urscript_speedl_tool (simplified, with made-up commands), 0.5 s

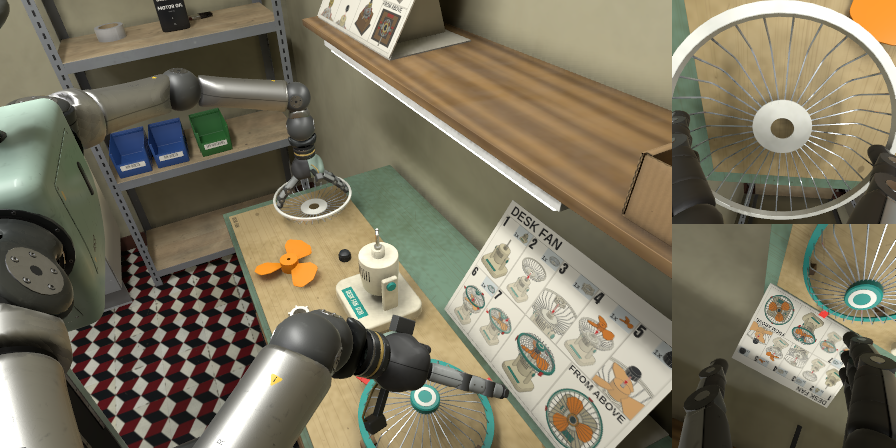R 113 598 398, 75 64 19, -57 48 66, 126, tips 0 -75 145, 23 74 147, 0 74 147, -23 74 147. L -145 770 1131, 0 100 0, -93 0 -38, 126, tips 0 98 128, 23 -100 131, 0 -101 129, -23 -100 131. Base. Camera 850, -6 61 79, 100 10 0

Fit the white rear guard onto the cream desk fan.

right: speedl(in_tool([0.000, 0.000, -0.001, 0.00, 0.00, 0.00]), a=5)
right: rq_move(0)
right: set_thumb([0.000, 0.000, 0.000])
right: set_index([0.000, 0.000, 0.000])
right: set_middle([0.000, 0.000, 0.000])
right: set_ring([0.000, 0.000, 0.000])
left: speedl(in_tool([0.164, 0.066, -0.181, 0.00, 0.00, 0.00]), a=5)
left: rq_move(0)
left: set_thumb([0.000, 0.006, -0.006])
left: set_index([0.000, -0.005, -0.005])
left: set_middle([0.000, 0.000, 0.000])
left: set_ring([0.000, -0.004, -0.005])
set_base([0.000, 0.000, 0.000])
